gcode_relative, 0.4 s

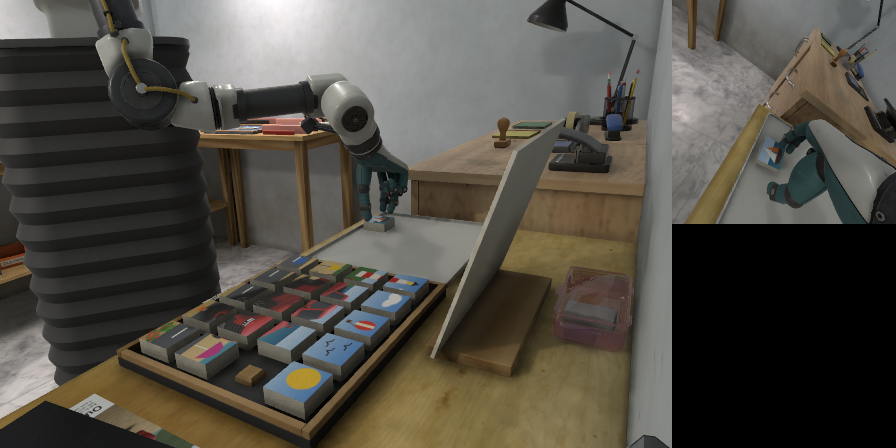R 451 -251 49, 0 0 -100, 82 57 -1, 51, tips 15 14 124, 24 80 125, 6 80 126, -10 40 66, -21 39 60. Base. Camera 120 -1061 292, 28 91 -29, 95 -31 -5

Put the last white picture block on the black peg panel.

G91 G1 X7.9 Y15.8 Z-1.9 A0.1 B0.1 C3.6 S51.3
